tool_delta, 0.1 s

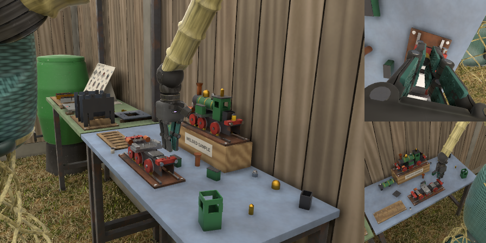R -34 349 1010, 1 100 0, -86 1 -51, 10. Base. Camera 484, 0 26 97, 100 -2 0

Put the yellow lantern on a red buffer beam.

R495511507500500500490 B500500500
